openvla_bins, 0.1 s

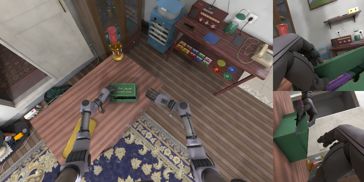R 128 35 840, -35 -41 84, -88 -18 -45, 96, tips 15 -12 123, 26 105 124, 5 106 125, -16 107 122, -39 99 105. L -164 15 876, 61 -9 79, -21 94 28, 35, tips 15 -21 124, 22 -69 125, 5 -73 126, -14 -81 122, -36 -87 109. Base. Camera 925, 0 -36 -93

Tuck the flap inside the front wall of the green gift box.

128 128 128 128 128 128 255 128 128 128 128 128 128 128 128 128 128 128 128 128 128 128 127 128 127 125 128 128 98 129 132 129 128 126 129 128 125 129 128 127 128 128 127 128 128 128 128
